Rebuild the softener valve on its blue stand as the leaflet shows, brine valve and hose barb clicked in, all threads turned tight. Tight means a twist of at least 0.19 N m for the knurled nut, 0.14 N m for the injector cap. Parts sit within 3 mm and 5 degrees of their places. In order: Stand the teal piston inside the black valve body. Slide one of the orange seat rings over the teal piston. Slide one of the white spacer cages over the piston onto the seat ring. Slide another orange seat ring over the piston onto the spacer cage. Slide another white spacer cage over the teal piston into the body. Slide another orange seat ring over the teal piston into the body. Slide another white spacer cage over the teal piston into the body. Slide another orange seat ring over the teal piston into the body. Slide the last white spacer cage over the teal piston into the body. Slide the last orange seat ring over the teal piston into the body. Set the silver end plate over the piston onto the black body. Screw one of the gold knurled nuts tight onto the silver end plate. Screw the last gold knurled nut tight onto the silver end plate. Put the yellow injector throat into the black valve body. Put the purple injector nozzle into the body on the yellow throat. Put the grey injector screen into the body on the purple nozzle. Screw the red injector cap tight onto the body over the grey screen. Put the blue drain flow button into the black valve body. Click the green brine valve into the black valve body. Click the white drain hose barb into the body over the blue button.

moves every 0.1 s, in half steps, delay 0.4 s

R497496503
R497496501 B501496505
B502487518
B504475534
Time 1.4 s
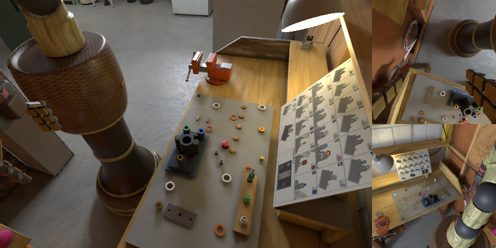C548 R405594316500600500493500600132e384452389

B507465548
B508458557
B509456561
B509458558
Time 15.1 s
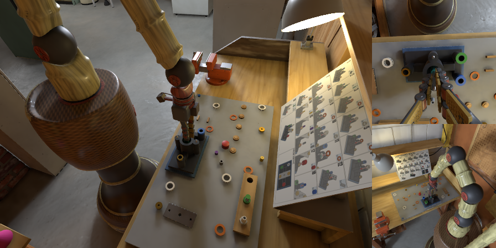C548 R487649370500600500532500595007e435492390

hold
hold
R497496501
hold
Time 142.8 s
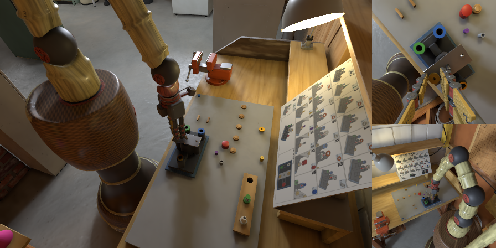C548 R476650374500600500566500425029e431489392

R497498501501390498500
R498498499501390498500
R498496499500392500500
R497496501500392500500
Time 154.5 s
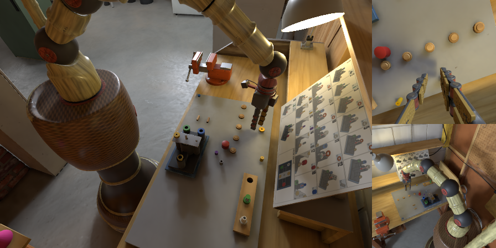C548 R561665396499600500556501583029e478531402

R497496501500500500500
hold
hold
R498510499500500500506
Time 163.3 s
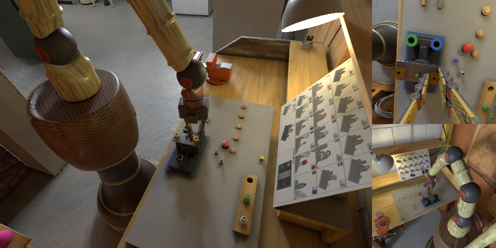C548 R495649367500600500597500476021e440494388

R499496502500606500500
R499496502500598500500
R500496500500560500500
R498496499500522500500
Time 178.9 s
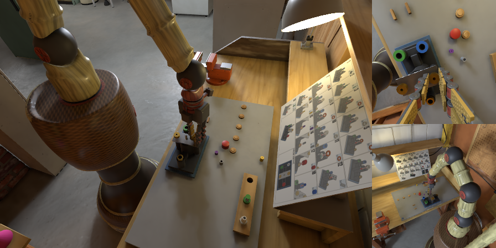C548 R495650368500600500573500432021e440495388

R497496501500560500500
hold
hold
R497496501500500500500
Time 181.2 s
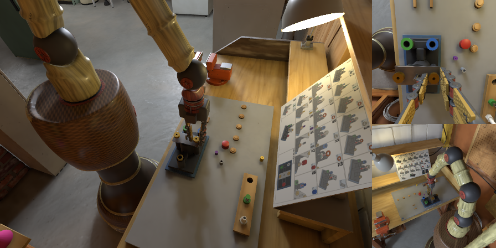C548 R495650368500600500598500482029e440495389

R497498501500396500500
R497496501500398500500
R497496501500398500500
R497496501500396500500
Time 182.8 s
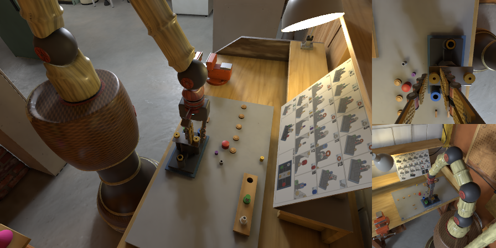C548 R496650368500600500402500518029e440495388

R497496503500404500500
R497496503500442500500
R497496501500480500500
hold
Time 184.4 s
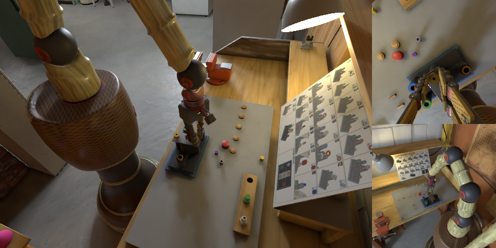C548 R495650368500600500418500443022e440495389

R499496502500604500500
R499496502500604500500
R499496502500604500500
R497496501500604500500
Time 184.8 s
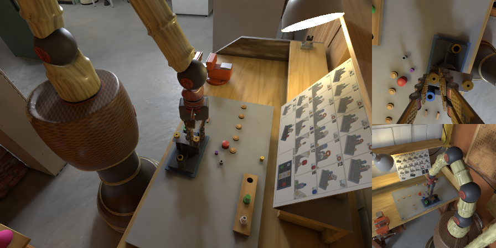C548 R495650368500600500401500517022e440495389

R498496499500604500500
R498496499500602500500
R497496501498602499500
R497496501498604499500
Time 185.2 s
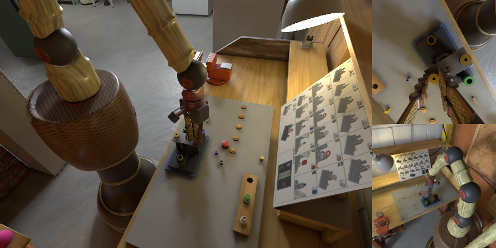C548 R495650368500600500442500582022e440495389

R497496501500604500500
R497496501500604500500
R497496501500604500500
R497496501500604500500
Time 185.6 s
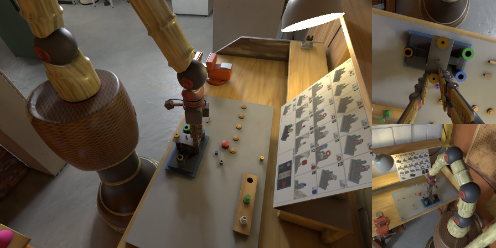C548 R495650368500600500516500599022e440495388

R497496501500604500500
R497496501500604500500
R497496501500604500500
R497496501500604500500
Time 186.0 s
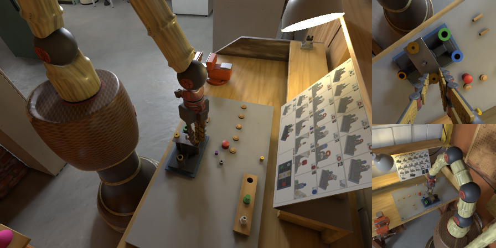C548 R495650368500600500581500558022e440495388

R497496501500604500500
R497496501500604500500
R497496501500604500500
R497496501500604500500
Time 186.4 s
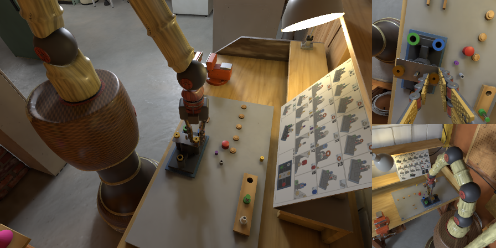C548 R495650368500600500599500483022e440495388

R497496501500604500500
R497496501500604500500
R497496501500596500500
R497496501500560500500
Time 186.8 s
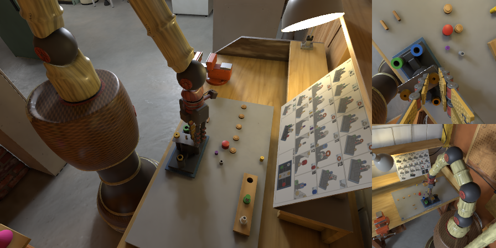C548 R495650368500600500566500424022e440495388

hold
hold
hold
R497496501500500500510
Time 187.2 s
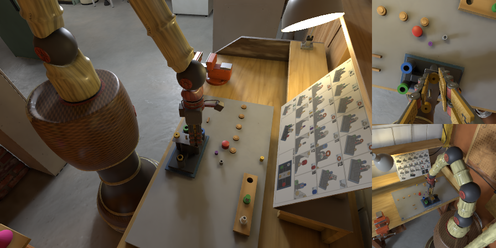C548 R495650368501600500495500400022e440495388

R497496501500498500507
R497496501500490500500
R497496501500480500500
R497496501500464500500
R497498501500444500500
R497498501500420500500
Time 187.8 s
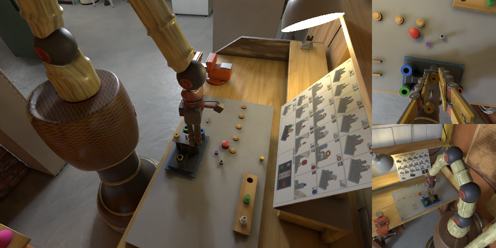C548 R495650368501600500487500401022e440495388

R497496501500406500500
R497496501500400500500
R497496501500398500500
R497496501500398500500
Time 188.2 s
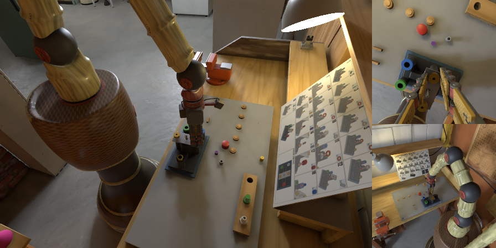C548 R495650368500600500514500401029e440495388

R497496501500398500500
R497496501500398500500
R497498501500398500500
R497498501500398500500
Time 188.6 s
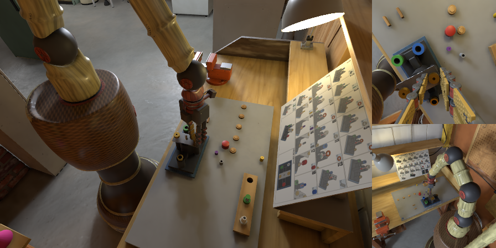C548 R495650368500600500577500436029e440495388

R497496501500400500500
R497496501500400500500
R497496501500398500500
R497496501500398500500
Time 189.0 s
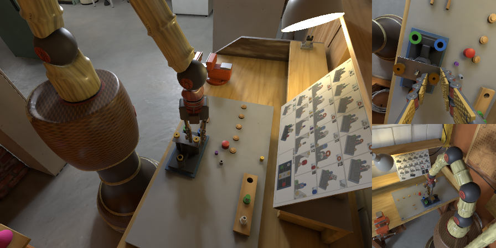C548 R495650368500600500600500499029e440495388

R498496499500398500500
R498498499500398500500
R497498501500398500500
R498496504500398500500
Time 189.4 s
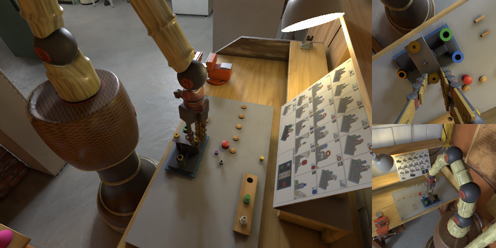C548 R495650368500600500566500575029e440495388

R499496502500398500500
R497496501500398500500
R497498501500398500500
R497496501501400498500
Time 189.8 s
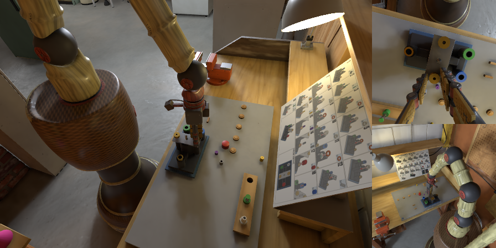C548 R495650367500600500495500600029e440495388

R497496501501400498500
R497496501500398500500
R497498501500398500500
R497496501500398500500
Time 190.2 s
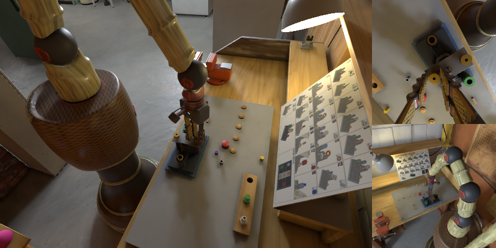C548 R496650368500600500426500568029e440495388

R497496503500406500500
R497496503500440500500
hold
hold
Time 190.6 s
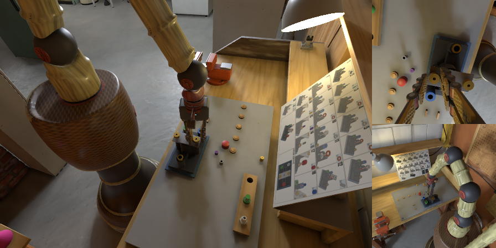C548 R496650368500600500400500507029e440495388

hold
R497496501499502497484
R497496501499504497500
R497496501500508500500
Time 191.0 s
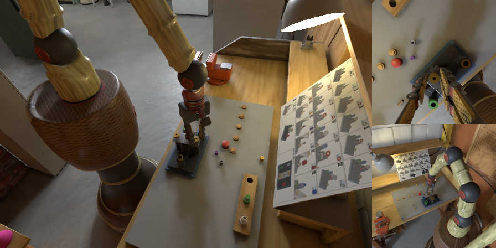C548 R495650368500600500411500454029e440495388

R500496500500518500500
R500498500500538500500
R497498501500558500500
R497498501500582500500
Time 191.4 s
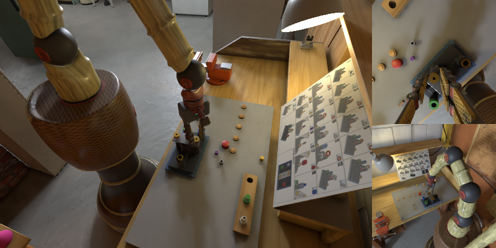C548 R495650368500600500410500456029e440495389

R497498501500600500500
R497498501500606500500
R497498501500606500500
R497498501500608500500
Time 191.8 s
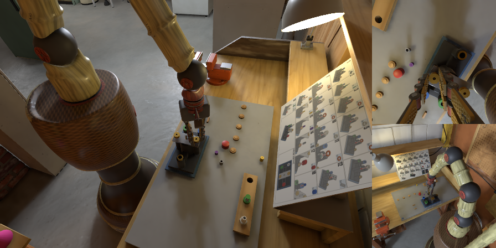C548 R495650368500600500401500489022e440495388

R497498501500608500500
R497498501500608500500
R497498501500608500500
R497498501500608500500
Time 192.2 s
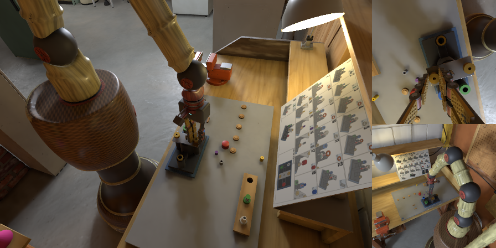C548 R495650368500600500423500563022e440495388

R497498501500608500500
R497498501500608500500
R497498501500608500500
R497496501500608500500
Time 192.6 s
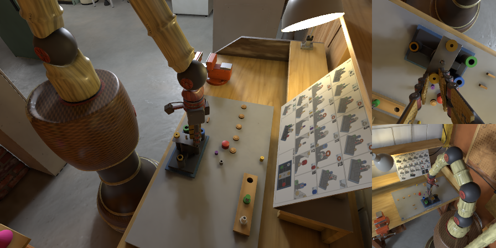C548 R495650367500600500493500600022e440495388

R497496501500608500500
R497496501498610499500
R499496502498610499500
R499496502500610500500
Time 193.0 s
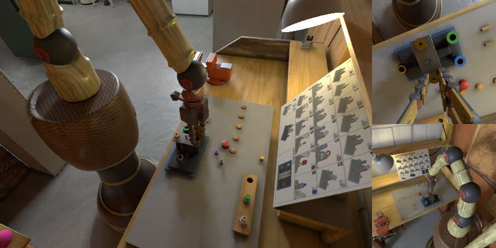C548 R495650367500600500568500573022e440495388

R498494499500610500500
R496494498500610500500
R496494498498610499500
R496494500498612499500
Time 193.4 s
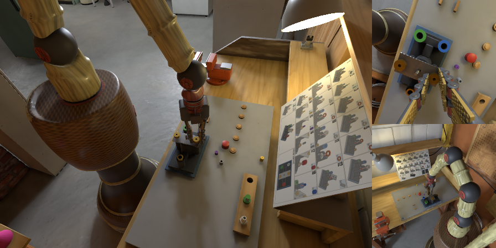C548 R495650368500600500600500501022e440495389

R497494501500604500500
R497494501500564500500
R496494500500524500500
R496494500
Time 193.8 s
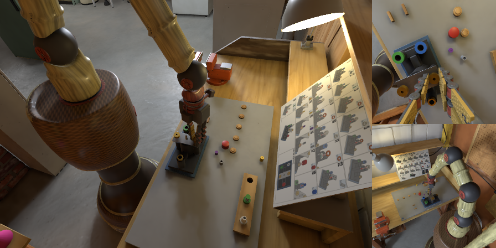C548 R495650368500600500569500428022e440495388

hold
R496494500500500500510
R496494500500500500507
hold
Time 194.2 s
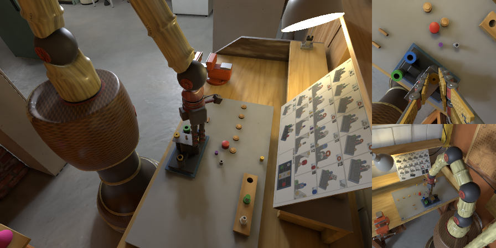C548 R496650368500600500537500407021e440495388

hold
hold
R497496501
hold
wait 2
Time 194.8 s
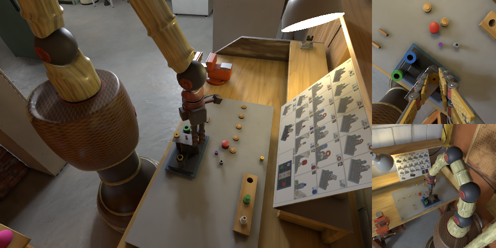C548 R495650368500600500536500407026e440495388

hold
R497480501
R497464501500498500500
R502458501500492500500
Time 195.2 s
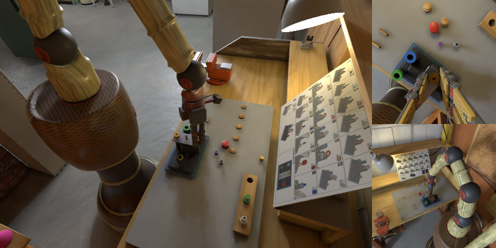C548 R495650368500600500536500407029e440495388

R509466499500482500500
R534484497500462500500
R558504492500440500500
R576522491499422502500
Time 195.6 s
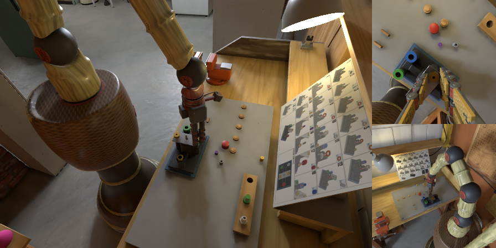C548 R495647368500600500537500407029e438493389

R587532489500410500500
R588536488501406498500
R585538489499406497500
R585536489499406497500
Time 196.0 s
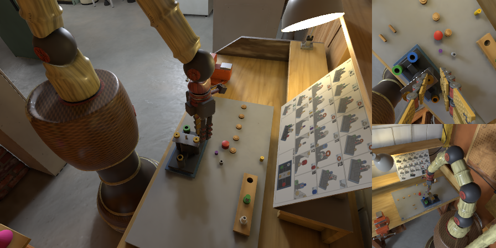C548 R501643367500600500556500417029e441494389

R587538489501404498500
R588538488502404496500
R588538488500406496500
R587534489499408497500
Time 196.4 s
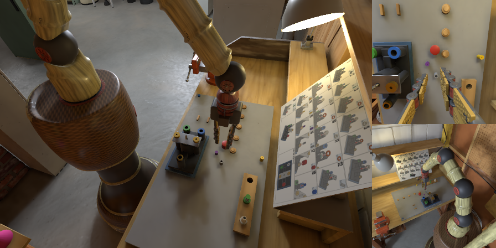C548 R522652364499600500598501479029e455506386

R583530490499412497500
R567520492499428497500
R549510493500448496500
R525502498500472496500
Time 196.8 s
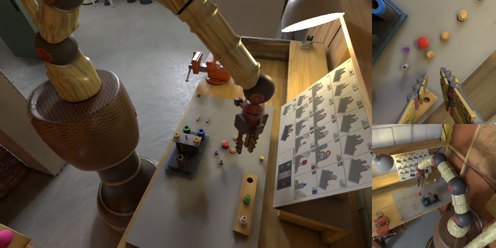C548 R542661361499600500587501549028e468521384

R504498500
hold
R496496500500500500500
hold
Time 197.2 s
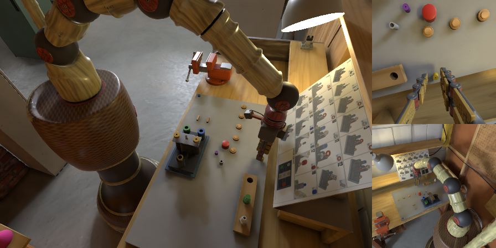C548 R557666360499600500553501585029e476535383

hold
R499508502500500500495
R499520502
R497524501
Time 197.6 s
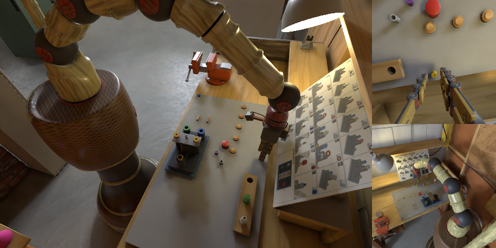C548 R558667359500600500546500589029e477535383

R498516499
R497506501
hold
hold
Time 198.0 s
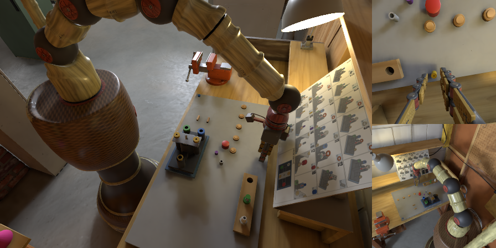C548 R559669359499600500545500589029e478538383

hold
hold
hold
R497496501500500500484
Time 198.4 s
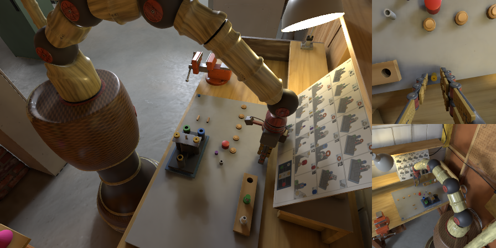C548 R559672359500600500545500589029e478539383

hold
hold
hold
hold
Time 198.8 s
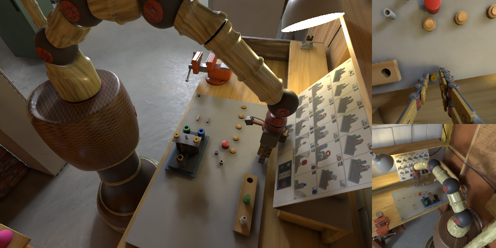C548 R559672359500600500545500589024e478539383

hold
R497496501500500500496
hold
hold
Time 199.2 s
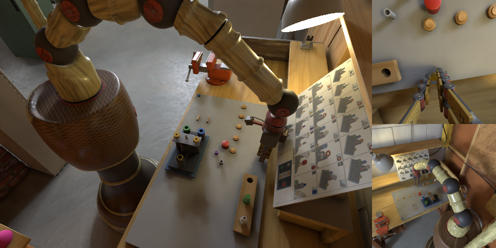C548 R559672359500600500545500589012e478539383

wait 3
R494478499
R487458499
R468442499500498500500
R442440497500496500500
R421442497500496500500
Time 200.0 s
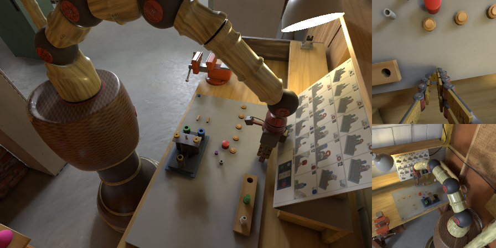C548 R559672359500600500545500589011e478539383

R407446495500494500500
R397456493501494503500
R394462494501496503500
R391470495501496503500
